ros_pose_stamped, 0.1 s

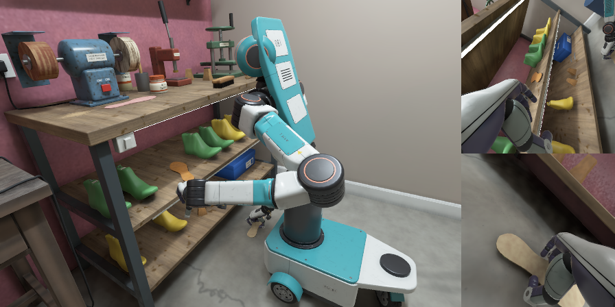R 314 -148 11, 0 0 -100, 98 19 0, 20, tips 17 20 106, 16 78 105, 7 32 70, -8 28 65, -16 31 57. L 304 377 511, 48 3 -88, -57 77 -28, 38, tips 15 -9 115, 15 -87 116, 6 -36 87, -9 -31 78, -18 -33 70. Camera -234 876 1021, 51 -76 -41, -84 -54 -6
right_pose: {position: {x: 0.3136, y: -0.1476, z: 0.0105}, orientation: {x: -0.636, y: -0.771, z: 0.001, w: 0.001}}
right_gripper: {position: 0.0198}
right_thumb: {thumb_x: 0.0170, thumb_y: 0.0201, thumb_z: 0.1064}
right_index: {index_x: 0.0162, index_y: 0.0778, index_z: 0.1052}
right_middle: {middle_x: 0.0066, middle_y: 0.0321, middle_z: 0.0704}
right_ring: {ring_x: -0.0076, ring_y: 0.0284, ring_z: 0.0647}
right_little: {little_x: -0.0165, little_y: 0.0307, little_z: 0.0566}
left_pose: {position: {x: 0.3037, y: 0.3769, z: 0.5113}, orientation: {x: -0.329, y: 0.911, z: -0.069, w: 0.240}}
left_gripper: {position: 0.0379}
left_thumb: {thumb_x: 0.0150, thumb_y: -0.0085, thumb_z: 0.1151}
left_index: {index_x: 0.0152, index_y: -0.0865, index_z: 0.1162}
left_middle: {middle_x: 0.0060, middle_y: -0.0365, middle_z: 0.0868}
left_ring: {ring_x: -0.0086, ring_y: -0.0315, ring_z: 0.0784}
left_little: {little_x: -0.0181, little_y: -0.0325, little_z: 0.0700}

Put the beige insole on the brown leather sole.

right_pose: {position: {x: 0.3144, y: -0.1473, z: 0.0226}, orientation: {x: -0.636, y: -0.771, z: 0.001, w: 0.000}}
right_gripper: {position: 0.0051}
right_thumb: {thumb_x: 0.0176, thumb_y: 0.0338, thumb_z: 0.1018}
right_index: {index_x: 0.0183, index_y: 0.0641, index_z: 0.1007}
right_middle: {middle_x: 0.0066, middle_y: 0.0320, middle_z: 0.0702}
right_ring: {ring_x: -0.0078, ring_y: 0.0285, ring_z: 0.0631}
right_little: {little_x: -0.0165, little_y: 0.0311, little_z: 0.0580}
left_pose: {position: {x: 0.3036, y: 0.3770, z: 0.5111}, orientation: {x: -0.329, y: 0.911, z: -0.069, w: 0.239}}
left_gripper: {position: 0.0378}
left_thumb: {thumb_x: 0.0150, thumb_y: -0.0082, thumb_z: 0.1153}
left_middle: {middle_x: 0.0057, middle_y: -0.0361, middle_z: 0.0870}
left_ring: {ring_x: -0.0088, ring_y: -0.0310, ring_z: 0.0775}
left_little: {little_x: -0.0180, little_y: -0.0329, little_z: 0.0704}
